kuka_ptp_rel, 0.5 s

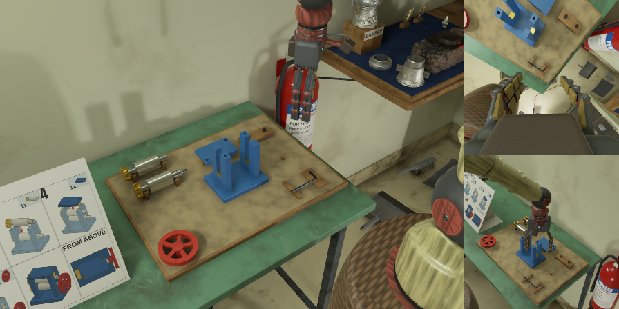R joints 21 4 26 103 -1 47 -47, 491 -184 272, -1 -1 -100, 44 -90 1, 87. Torso joints 295. Base. Camera -43 548 880, 56 -51 -65, -69 -73 -2

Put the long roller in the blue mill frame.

PTP_REL {A1 -13.09, A2 8.60, A3 0.17, A4 -7.71, A5 0.06, A6 -1.38, A7 -4.45}
GRIP(51.6)
